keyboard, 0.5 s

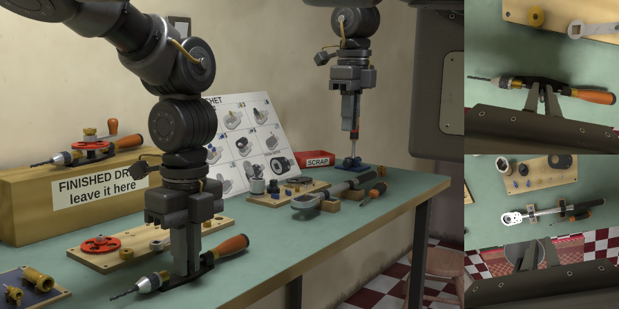R 242 144 999, 0 100 1, 62 0 78, 14. L -67 305 672, 0 100 0, 70 0 72, 13. Camera 1033, 0 20 98, 100 0 0

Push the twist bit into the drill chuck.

L> d1 z10
